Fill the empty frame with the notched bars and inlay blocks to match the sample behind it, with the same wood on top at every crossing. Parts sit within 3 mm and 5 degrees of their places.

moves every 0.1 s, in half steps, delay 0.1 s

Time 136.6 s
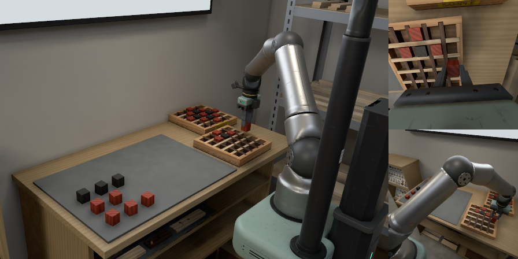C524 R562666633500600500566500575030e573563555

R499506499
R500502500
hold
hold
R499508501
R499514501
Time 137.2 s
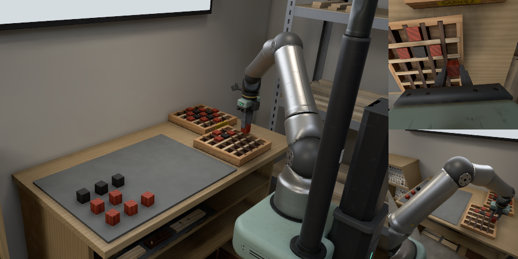C524 R562668633500600500566500575030e573564555

R499516501
R500514500
R500514500
R500514500
R500516500
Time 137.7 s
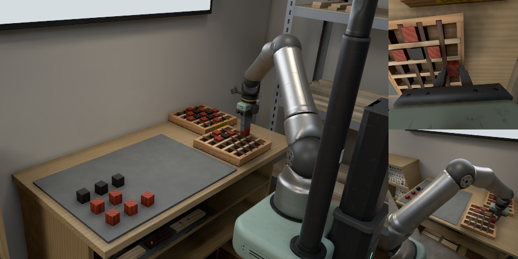C524 R562672633500600500566500575030e573566557

R500518500
R500518500
R500516500
R500512500
R500506500
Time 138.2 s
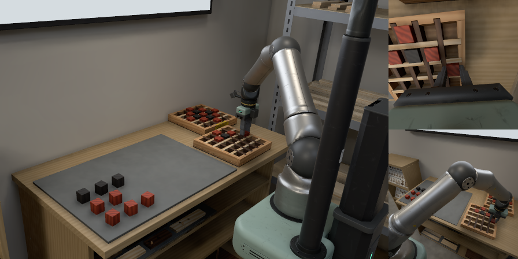C524 R562676633500600500566500575030e572568558

hold
hold
R500500500500500500510
R500500500500500500504
R500492500
R500474500
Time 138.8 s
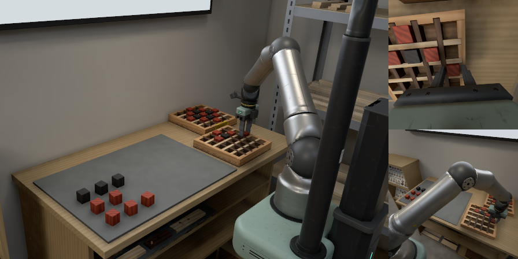C524 R562676633500600500566500575033e573568558

R491458492
R475450477
R455450461500500500503
R439456449
R427464438
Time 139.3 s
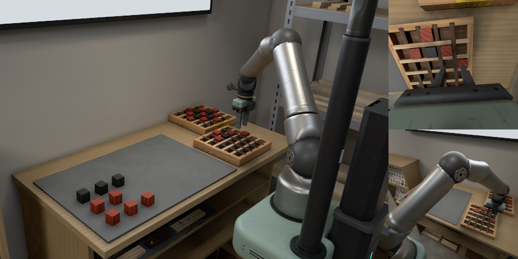C524 R555664627500600500567500575037e570560552

R424472432
R422478431499500499503
R421482432
R419484431
R419486431
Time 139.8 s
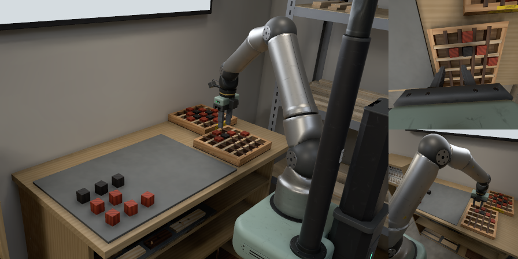C524 R534658608500600500567500575040e562550539

R419488431500500500503
R418490430
R419492428
R419494431
R419496431499500501504
